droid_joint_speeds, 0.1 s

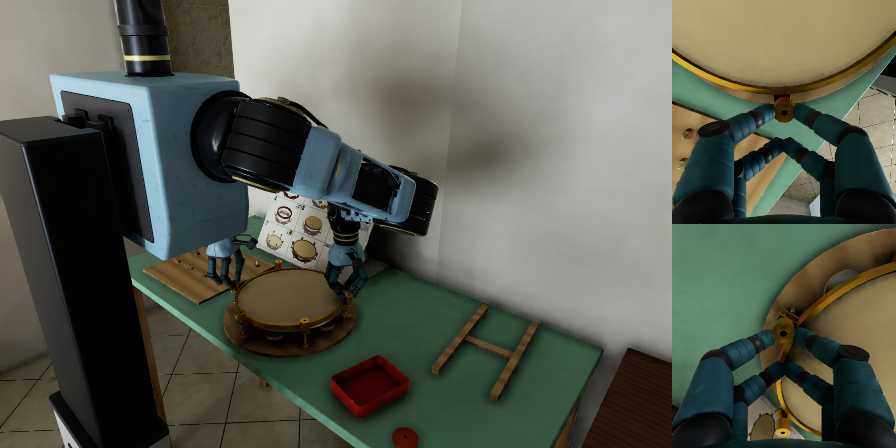R joints 62 15 -95 76 -114 72 95, 454 -29 78, 0 0 -100, -87 48 0, 12, tips 17 -14 130, 19 14 131, -19 6 128, -19 -5 128. L joints 64 64 -113 126 -130 62 -78, 285 226 80, 0 -1 -100, -89 -45 1, 13, tips 19 15 130, 19 -15 131, -19 -6 127, -19 5 127. Torso joints 862. Base. Camera -268 -658 651, 68 62 -38, 67 -74 0

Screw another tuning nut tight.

[-0.03, 0.04, 0.07, -0.02, -0.02, 0.03, 0.96, 1.00, 0.000, 0.000, 0.000, 0.000, 0.000, 0.000, 0.000, 0.000, 0.000, 0.000, 0.000, 0.000, 0.11, -0.02, -0.10, 0.00, -0.06, -0.04, -0.96, 1.00, 0.000, 0.000, 0.000, 0.000, 0.000, 0.000, 0.000, 0.000, 0.000, 0.000, 0.000, 0.000, -0.003, 0.000, 0.000, 0.00]
